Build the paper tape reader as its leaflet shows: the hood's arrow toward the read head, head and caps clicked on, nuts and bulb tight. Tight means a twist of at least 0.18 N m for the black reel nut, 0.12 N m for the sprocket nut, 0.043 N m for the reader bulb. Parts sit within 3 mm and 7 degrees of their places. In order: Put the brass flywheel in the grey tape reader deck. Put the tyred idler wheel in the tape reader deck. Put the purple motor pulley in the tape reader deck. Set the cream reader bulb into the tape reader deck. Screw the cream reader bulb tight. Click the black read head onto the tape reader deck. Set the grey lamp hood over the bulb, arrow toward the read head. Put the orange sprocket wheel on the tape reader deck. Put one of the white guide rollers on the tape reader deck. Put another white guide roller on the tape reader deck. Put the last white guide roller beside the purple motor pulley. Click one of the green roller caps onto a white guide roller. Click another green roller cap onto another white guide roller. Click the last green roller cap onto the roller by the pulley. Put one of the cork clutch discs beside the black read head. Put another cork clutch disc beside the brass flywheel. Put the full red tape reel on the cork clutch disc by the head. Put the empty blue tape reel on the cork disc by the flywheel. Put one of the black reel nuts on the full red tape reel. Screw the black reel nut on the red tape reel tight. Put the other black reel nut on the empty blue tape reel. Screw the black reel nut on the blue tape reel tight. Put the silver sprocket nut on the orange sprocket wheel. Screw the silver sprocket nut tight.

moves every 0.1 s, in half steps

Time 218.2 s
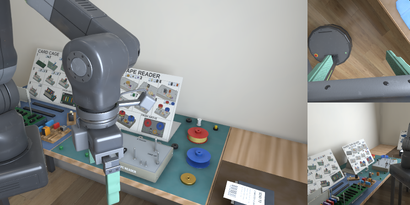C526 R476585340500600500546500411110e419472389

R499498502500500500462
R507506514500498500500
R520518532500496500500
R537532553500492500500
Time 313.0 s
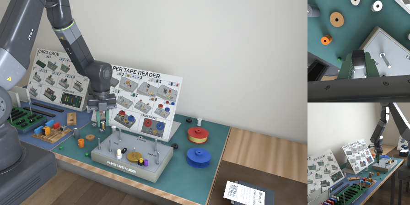C526 R453634470500600500598500519023e423489452

R580504420498578499500
R577506421500570500500
R568510432500554500500
R556514445499538497500
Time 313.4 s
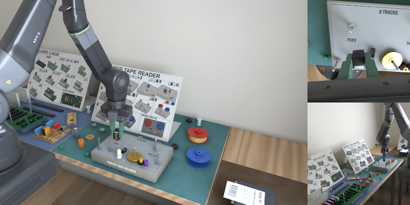C526 R469635453499600501595501468023e436491444

R538516464499522497500
R520516478
R506512490500502500500
R501506496
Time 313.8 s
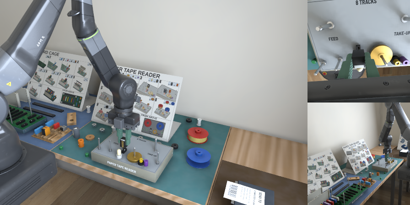C526 R475639448500600500591500458023e443493442

R498502499
hold
hold
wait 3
R496500500
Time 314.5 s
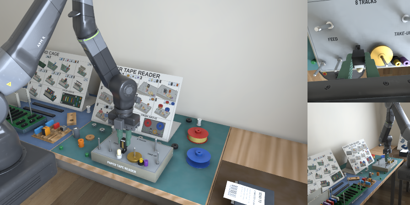C526 R475639448500600500591500458023e443494442

hold
hold
hold
R498500499
R499504502
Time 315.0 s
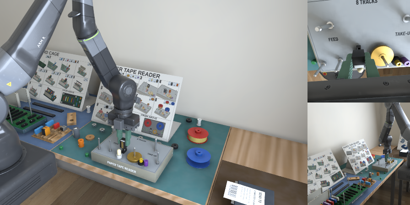C526 R475640448500600500591500458023e443494442

R499506502
R500508500
R498510499
R498512499
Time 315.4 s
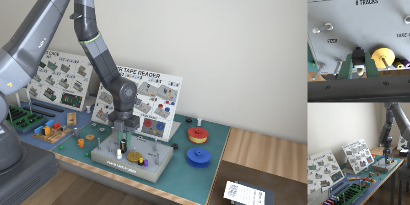C526 R475641448500600500591500458023e444496443

R498512499
R498516499
R498522499
R497524501
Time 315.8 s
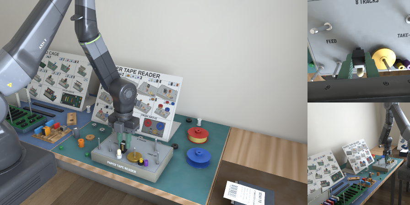C526 R475643448500600500591500458023e445497444

R497520501
R500500500
hold
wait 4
R497498501
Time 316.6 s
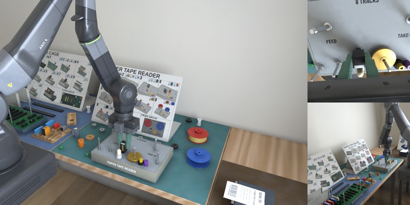C526 R475643448500600500591500458023e445497444

hold
hold
R497500501500500500510
hold
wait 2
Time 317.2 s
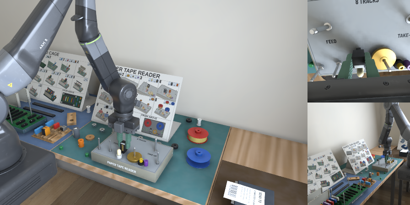C526 R475643448500600500591500458031e445497444

hold
hold
R499494497
R499472497
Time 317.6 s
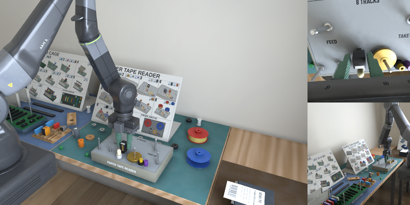C526 R475643448500600500591500458033e445497444

R495448502500500500512
R473432515
R449428531
R424446549
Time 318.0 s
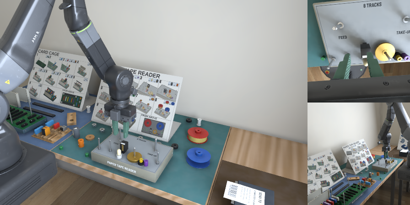C526 R472632451500600500591500458033e434487440

R407470560
R399488565
R399496565
R398500567
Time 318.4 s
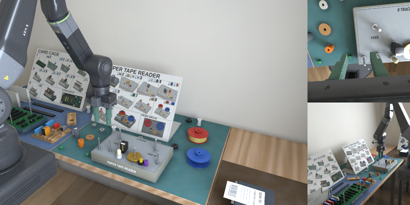C526 R450626466500600500591499458045e418483445

R398504567
R399510565
R401520564
R406536562
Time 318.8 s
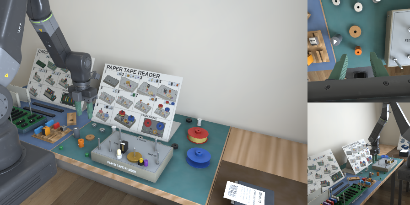C526 R431627478500600499591499458045e403484454

R418552555
R445564536
R471568519
R490558504
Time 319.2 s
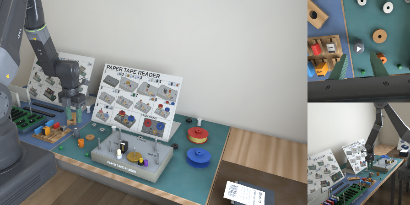C526 R416641488500600499591500458045e396494468

R497540501
R501520498
R501506498
hold
